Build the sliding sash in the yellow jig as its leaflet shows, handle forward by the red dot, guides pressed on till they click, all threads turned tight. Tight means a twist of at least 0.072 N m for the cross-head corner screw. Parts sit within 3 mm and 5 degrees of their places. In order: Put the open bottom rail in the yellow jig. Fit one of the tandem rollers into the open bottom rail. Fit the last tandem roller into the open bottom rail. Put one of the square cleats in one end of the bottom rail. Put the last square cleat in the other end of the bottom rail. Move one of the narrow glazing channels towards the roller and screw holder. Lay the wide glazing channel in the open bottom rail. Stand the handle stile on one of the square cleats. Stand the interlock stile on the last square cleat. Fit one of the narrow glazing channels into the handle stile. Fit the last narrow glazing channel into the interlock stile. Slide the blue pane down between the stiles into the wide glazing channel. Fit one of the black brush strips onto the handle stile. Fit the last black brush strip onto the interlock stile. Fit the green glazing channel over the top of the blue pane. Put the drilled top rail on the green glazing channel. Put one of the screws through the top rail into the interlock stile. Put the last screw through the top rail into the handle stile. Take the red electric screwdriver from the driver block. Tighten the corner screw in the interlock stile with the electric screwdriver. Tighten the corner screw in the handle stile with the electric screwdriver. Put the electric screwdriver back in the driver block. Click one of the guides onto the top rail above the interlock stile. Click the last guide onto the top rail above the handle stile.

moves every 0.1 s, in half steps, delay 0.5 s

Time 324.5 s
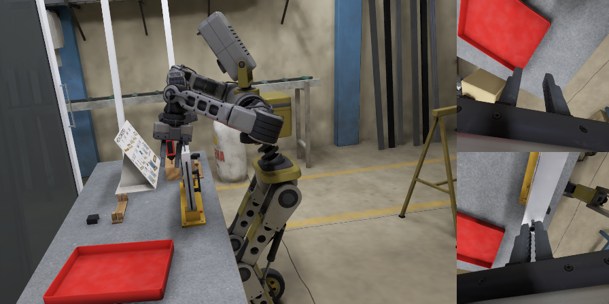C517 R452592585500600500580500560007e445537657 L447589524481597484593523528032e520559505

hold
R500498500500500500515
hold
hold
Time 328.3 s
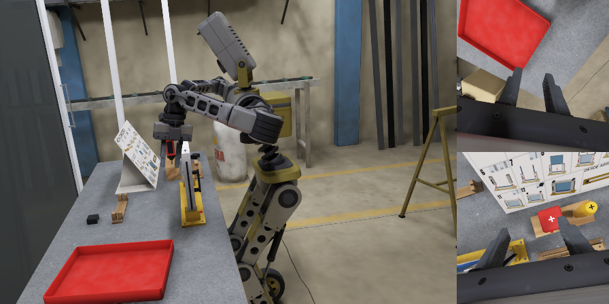C517 R420605702448585495490500599072e491567763 L447589524481597484593523528032e520559505

hold
R500502500
R496518498
R493536498499500498500
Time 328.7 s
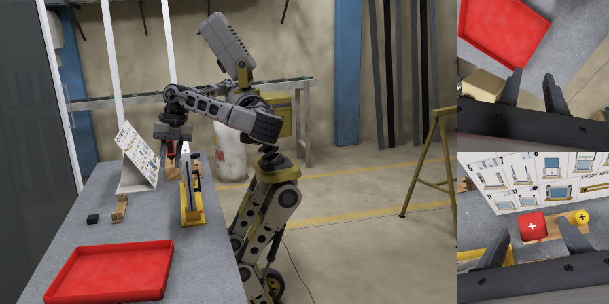C517 R419610707446584492484499599072e498569764 L447589524481597484593523528032e520559505

R490544498
R489544496
R489544496
R489542499
R489538499
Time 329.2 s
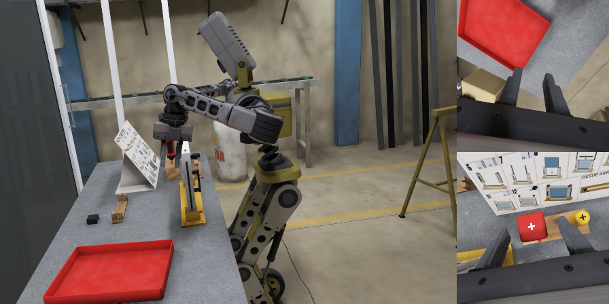C517 R418613706446584492484499599072e497569764 L447589524481597484593523528032e520559505

R490532498
R493518498
R497506500
hold
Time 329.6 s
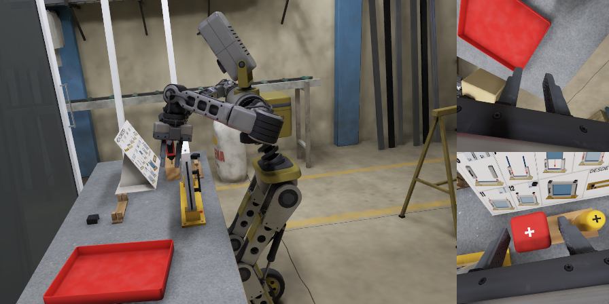C517 R416623706446584491484500599072e493569763 L447589524481597484593523528032e520559505

R501500502500498500460
R501500502500498500460
R500500500500500500460
R500500500500500500490
